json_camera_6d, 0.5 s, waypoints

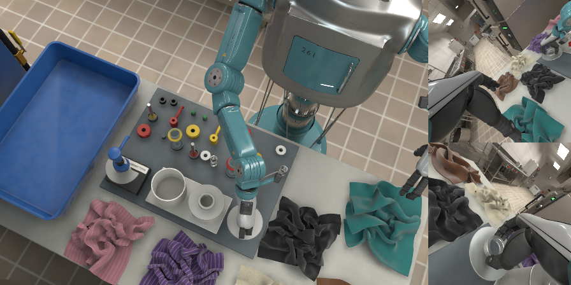R 97 242 1217, 0 38 93, -14 92 -37, 43, tips 15 16 124, 24 73 125, 6 75 125. L 498 76 999, 0 37 93, 43 -84 34, 96, tips 15 12 123, 21 -106 124, 4 -106 125. Base. Camera 2198, 0 -37 -93
{"right": {"position": [0.097, 0.242, 1.217], "rotation": [0.991, 0.128, -0.049, -0.137, 0.918, -0.372], "gripper": 0.043, "thumb": [0.015, 0.016, 0.124], "index": [0.024, 0.073, 0.125], "middle": [0.006, 0.075, 0.125]}, "left": {"position": [0.498, 0.076, 0.999], "rotation": [-0.905, -0.396, 0.156, 0.426, -0.839, 0.339], "gripper": 0.096, "thumb": [0.015, 0.012, 0.123], "index": [0.021, -0.106, 0.124], "middle": [0.004, -0.106, 0.125]}, "base": [0.000, 0.000, 0.000]}

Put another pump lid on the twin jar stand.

{"right": {"position": [0.039, 0.182, 1.142], "rotation": [0.991, 0.128, -0.049, -0.137, 0.919, -0.371], "gripper": 0.029, "thumb": [0.017, 0.045, 0.117], "index": [0.022, 0.059, 0.122], "middle": [0.005, 0.061, 0.121]}, "left": {"position": [0.498, 0.076, 1.000], "rotation": [-0.905, -0.396, 0.157, 0.425, -0.839, 0.339], "gripper": 0.096, "thumb": [0.015, 0.012, 0.123], "index": [0.021, -0.106, 0.124], "middle": [0.004, -0.106, 0.125]}, "base": [0.000, 0.000, 0.000]}
